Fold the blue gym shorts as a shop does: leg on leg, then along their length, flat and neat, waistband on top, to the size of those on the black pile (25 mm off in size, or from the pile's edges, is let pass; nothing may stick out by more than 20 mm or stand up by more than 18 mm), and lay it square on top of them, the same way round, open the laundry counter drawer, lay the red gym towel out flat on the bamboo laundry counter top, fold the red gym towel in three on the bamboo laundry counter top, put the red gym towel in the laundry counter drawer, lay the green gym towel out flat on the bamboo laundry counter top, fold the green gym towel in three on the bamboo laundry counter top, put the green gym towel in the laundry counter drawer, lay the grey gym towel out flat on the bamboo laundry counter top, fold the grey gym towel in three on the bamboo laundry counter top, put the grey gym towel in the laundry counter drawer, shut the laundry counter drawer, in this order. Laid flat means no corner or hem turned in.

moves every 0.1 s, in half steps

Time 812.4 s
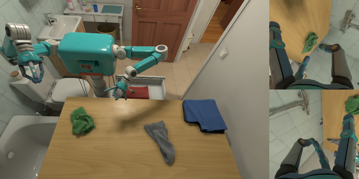C555 R395619344528567431580524555000t500493623i589500614m500503623r411500614e330633399 L472702374447562442545463419040t500527623i596500608m500473623r404500609e557662450

R498496502507520482500i496500502 L486492502498498502500
R498496502507520482500m500496498 L486492502
R500496502505520482500i501500500r499500500 L488490500500498502500
R500496500505518482500 L488490500500498502500
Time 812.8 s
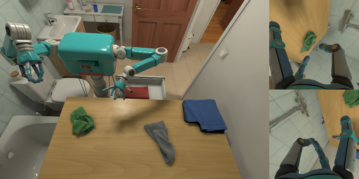C555 R395619344527566430590509543000t500493622i585500617m500503623r415500617e331633399 L469700374447561441547463420040t500527623i596500608m500473623r404500609e557665447

R498498500506518484500i501500500 L486492500498498500500
R498498502508518484500i501500499r498500499 L484494502e501552478
R500496502506516484500i502500498r497500498 L486492500498500502500e495588472
R500496500506514486500i502500499r496500497 L486492498498500500500e483638457
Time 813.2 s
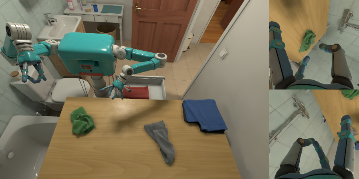C555 R395619344526566430595495531000t500493622i587500616m500503623r412500615e332634399 L466699374447560440548463420040t500527623i596500608m500473623r404500609e556676442

R500496500504514488500t500502499i499500500 L488492498498500500500e456674447
R500498500504512488500 L498496500500498502500e435674456
R500496502504512488500i499500500 L502496500500496502500e445610472
R498496504506514486500i501500500 L496496502e467548481
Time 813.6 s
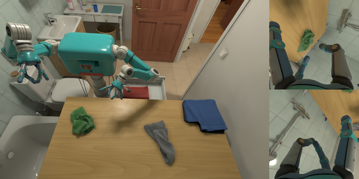C555 R395619343525566430597485521000t500493622i586500616m500503623r409500614e332634399 L465698374447559439549463421040t500527623i596500608m500473623r404500609e545708433

R498496504506516486500i501500500
R500498502506514488500
R502498500504508492500i501500499m500497498
Ri501500499
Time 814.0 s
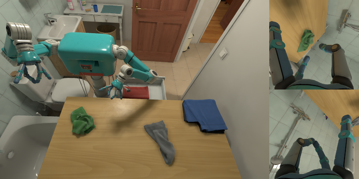C555 R395619343525567430596476511000t500493622i587500616m500503623r409500613e333634398 L464698374448559439550463422040t500527623i596500608m500473623r404500609e544710432

Ri501500499
Ri499500501
E500503
E500521
